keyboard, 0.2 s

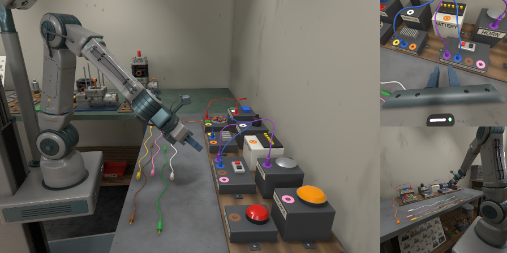R 21 382 783, 64 71 28, 40 -1 -91, 20. Camera 495, 0 37 93, 100 0 0

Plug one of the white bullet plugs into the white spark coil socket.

> a20 r6 k5 q8 j9 z8
